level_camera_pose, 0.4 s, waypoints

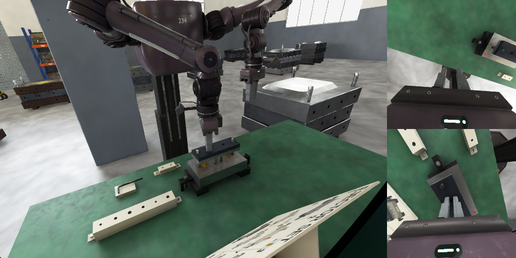R 29 337 524, 0 100 0, -8 0 100, 9. L 228 236 732, 0 100 0, -76 0 -65, 25. Base. Camera 481, -3 45 89, 100 7 0
R507584381500600500492500600009 L557559433500600500424500435025 B500500500

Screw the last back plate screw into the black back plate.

R507584381500600500569500572000
